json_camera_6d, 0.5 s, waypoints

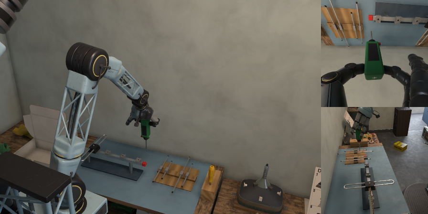R -83 88 1794, 10 53 84, -94 -24 26, 36, tips 0 -33 159, 30 99 175, 0 26 159, -30 95 176. Camera 2048, 2 -88 -47
{"arm": {"position": [-0.083, 0.088, 1.794], "rotation": [-0.335, 0.814, -0.474, -0.937, -0.237, 0.256], "gripper": 0.036, "thumb": [0.000, -0.033, 0.159], "index": [0.030, 0.099, 0.175], "middle": [0.000, 0.026, 0.159], "ring": [-0.030, 0.095, 0.176]}}

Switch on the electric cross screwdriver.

{"arm": {"position": [-0.271, 0.049, 1.822], "rotation": [-0.337, 0.812, -0.476, -0.937, -0.242, 0.250], "gripper": 0.020, "thumb": [0.000, -0.016, 0.150], "index": [0.030, 0.099, 0.175], "middle": [0.000, 0.002, 0.148], "ring": [-0.030, 0.095, 0.176]}}
